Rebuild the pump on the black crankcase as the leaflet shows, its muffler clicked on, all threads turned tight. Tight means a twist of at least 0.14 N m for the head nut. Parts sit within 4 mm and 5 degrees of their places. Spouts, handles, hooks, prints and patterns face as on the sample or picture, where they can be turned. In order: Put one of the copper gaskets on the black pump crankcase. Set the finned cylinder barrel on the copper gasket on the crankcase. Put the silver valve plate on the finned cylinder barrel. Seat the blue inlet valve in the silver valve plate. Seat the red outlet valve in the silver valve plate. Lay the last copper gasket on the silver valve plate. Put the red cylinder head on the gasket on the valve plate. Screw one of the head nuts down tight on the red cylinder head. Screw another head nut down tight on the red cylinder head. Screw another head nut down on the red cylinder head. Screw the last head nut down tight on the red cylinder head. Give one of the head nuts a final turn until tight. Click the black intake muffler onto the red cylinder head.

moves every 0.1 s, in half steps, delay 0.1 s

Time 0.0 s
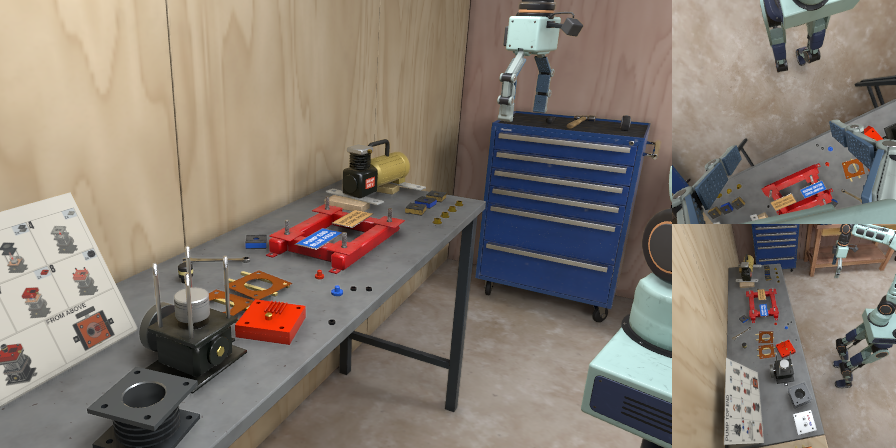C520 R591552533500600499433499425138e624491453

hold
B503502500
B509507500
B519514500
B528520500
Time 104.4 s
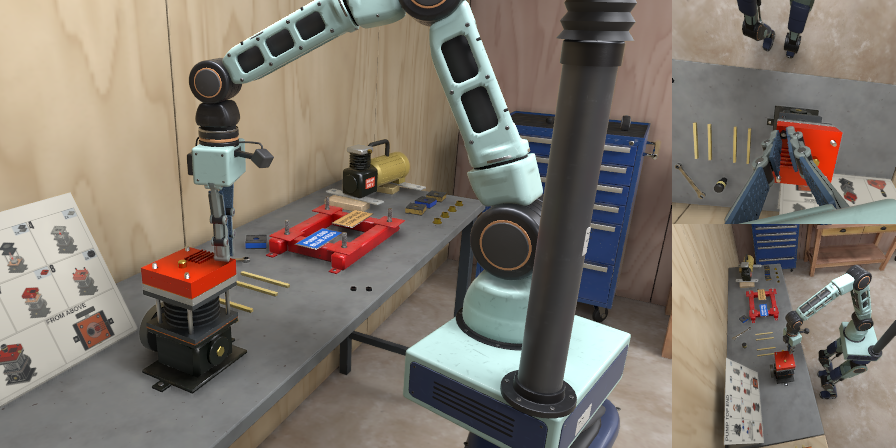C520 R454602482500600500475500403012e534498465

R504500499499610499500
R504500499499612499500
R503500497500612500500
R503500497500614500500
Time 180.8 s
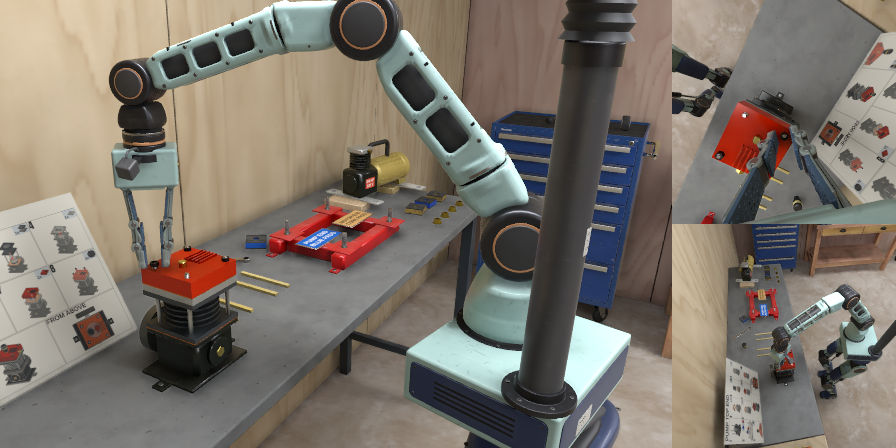C520 R427602472500600499410499456023e512510460

R500498500501388501500
R500500500501388501500
R500500500501388499500
R500500500501388499500e501506531
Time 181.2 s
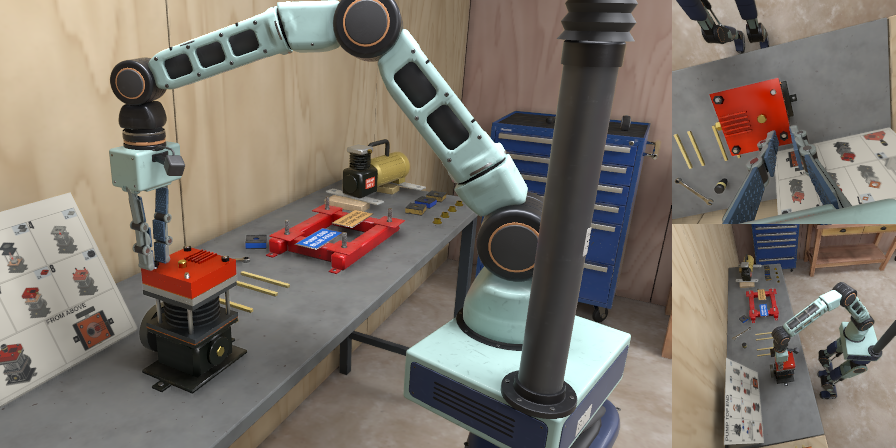C520 R427602472499600499463499407023e513510464

R499500501500390500500
R500500503501388501500
R500500500501386501500
R500500497503386500500
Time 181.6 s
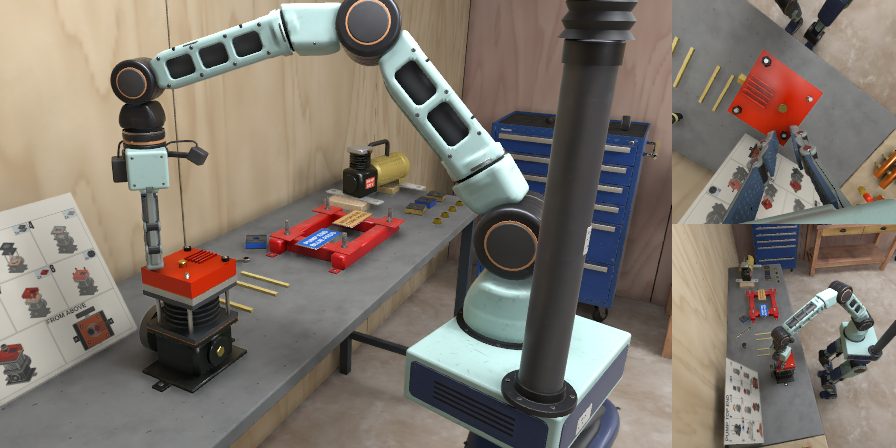C520 R427602473499600499553500415023e514512471

R500500500501388499500
R500502500501388499500
R499500501500388500500
R500500500501386501500
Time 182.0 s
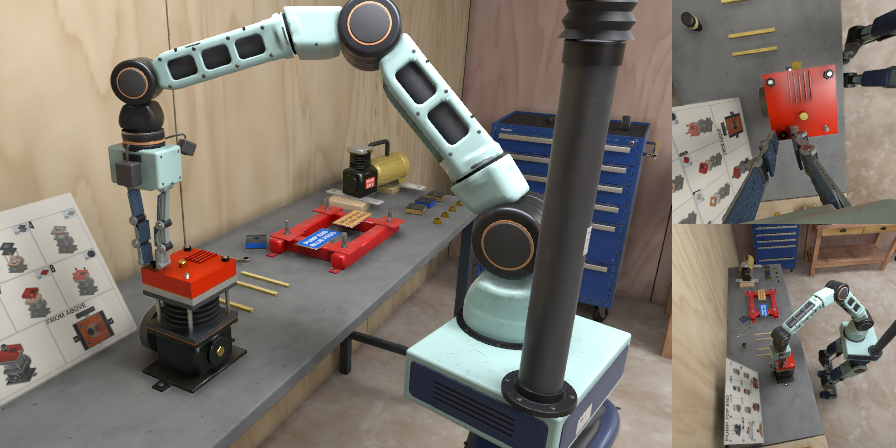C520 R427602472500600499596500472023e514513475

R500500500501388501500
R500500500503390500500
R500500500501400499500
R500500500500416500500
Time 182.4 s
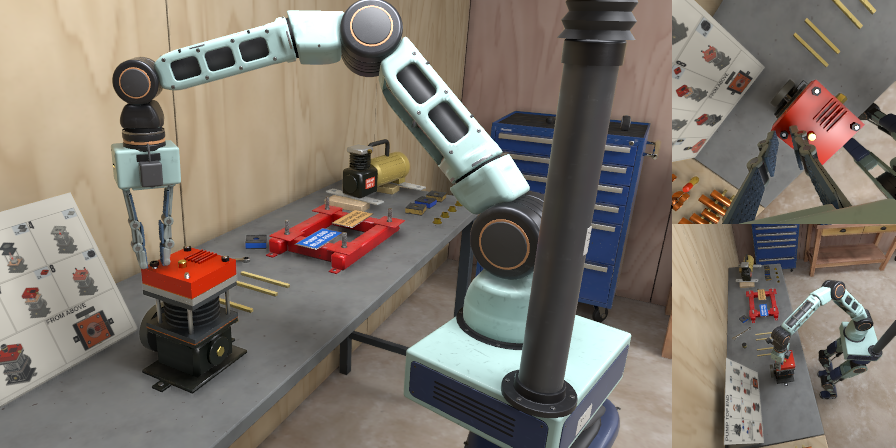C520 R427602472499600500585501553023e514516480

R500500500500448500500
R501500501500484500477
hold
R500500500500504500500
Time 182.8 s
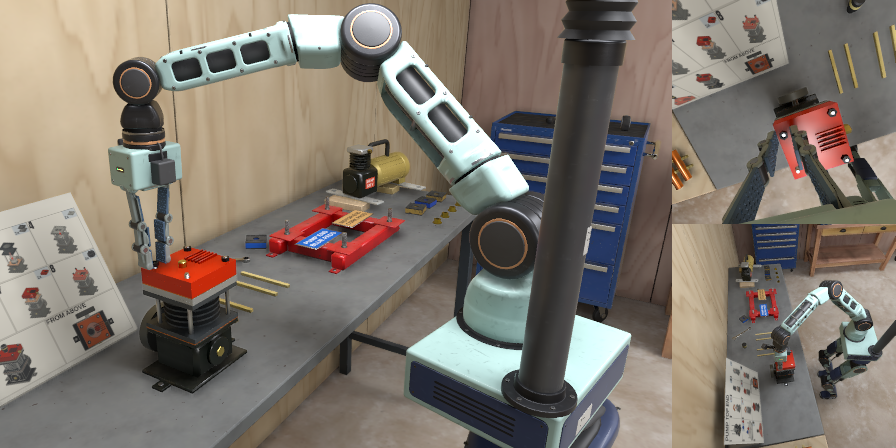C520 R427602473499600499557501582021e514517483

hold
hold
hold
hold
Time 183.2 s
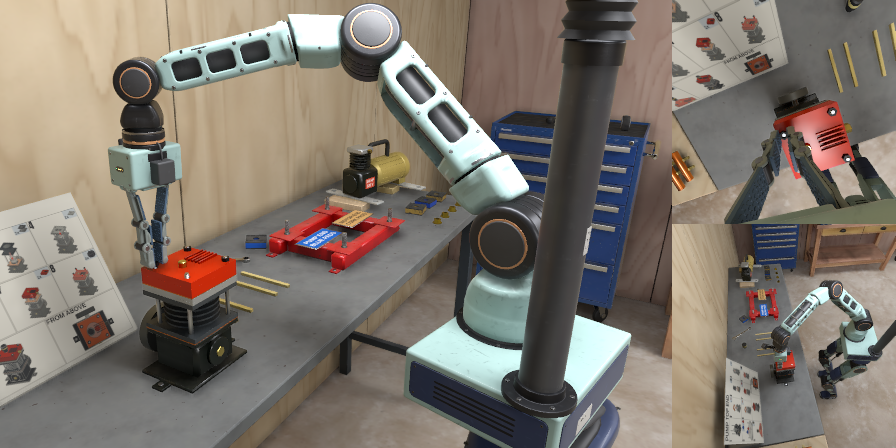C520 R427602473499600499558501581012e514517483

R500500500500536500500
R500500500500574500500
R500500500499596499500
R500500500499606499500
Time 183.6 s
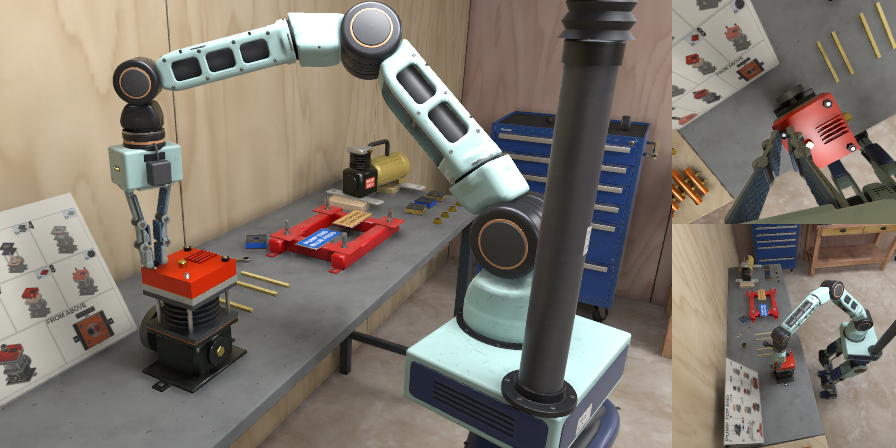C520 R427602473499600499583501556012e514515480

R500500500499610499500e501492480
R500500500500614500500
R500500500499612501500
R500500500499612501500
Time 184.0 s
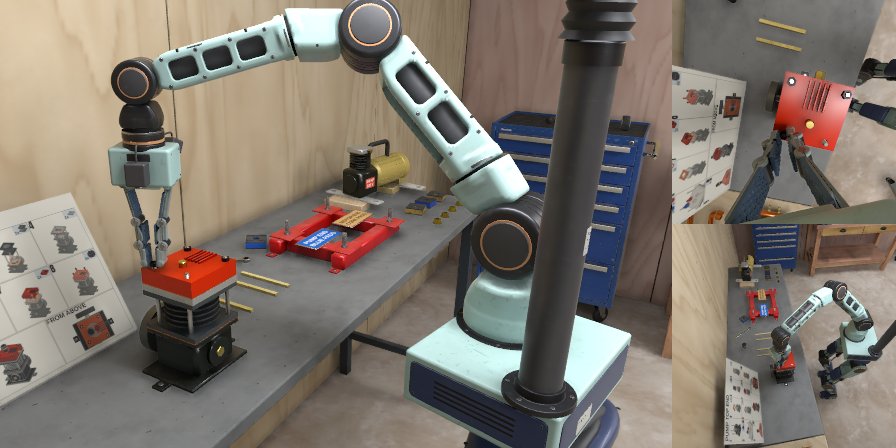C520 R427602473500600499599500487012e514514476

R500500500497614500500
R500500500499612499500
R500500500499612499500
R500500500499612499500
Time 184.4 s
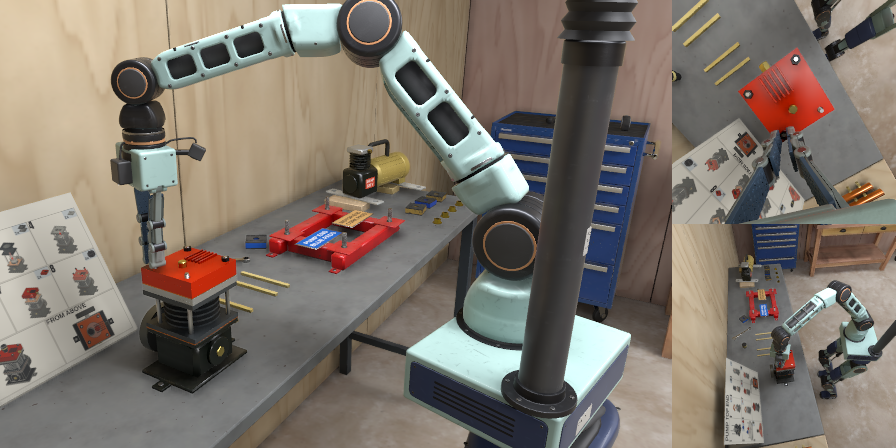C520 R427602473499600499557500418012e513512470

R500500500497612500500
R500500500497612500500
R500500500499612499500
R500500500500610500500
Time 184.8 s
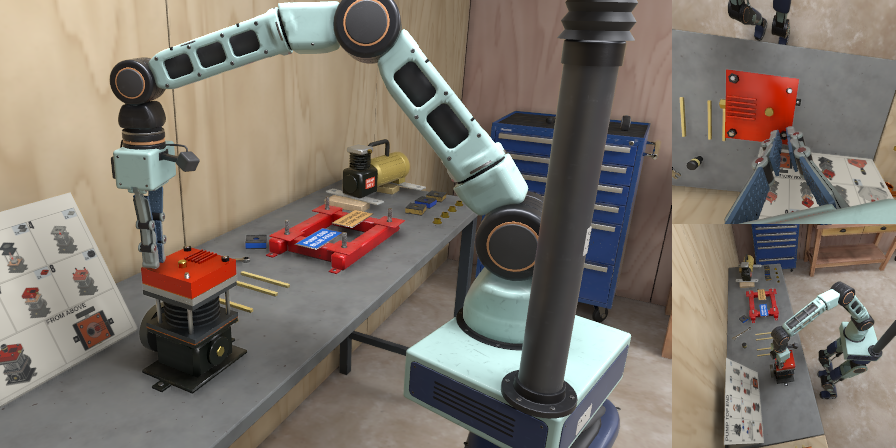C520 R427602473499600499477499403012e513511465

R501500499500612500500
R500500500497614500500
R500500500497612500500
R501500499499612501500
